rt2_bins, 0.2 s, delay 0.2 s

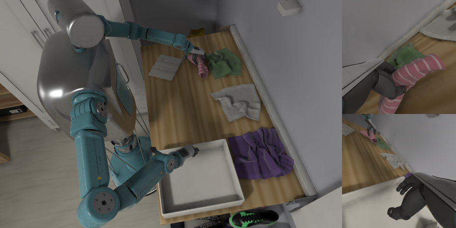R 340 -318 936, 1 10 -99, 91 42 5, 50, tips 15 14 124, 21 79 125, 4 80 125. L 563 326 834, 2 -3 -100, -99 -12 -2, 12, tips 16 -36 123, 21 -61 124, 4 -65 125. Base. Camera 305 -713 1915, 1 55 -84, 98 -18 -11

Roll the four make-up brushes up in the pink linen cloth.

0 128 128 128 128 128 128 120 128 128 128 128 128 128 128 128 128 128 126 129 128 128 128 255 128 128 128 128 129 128 128 129 128 128 128 128
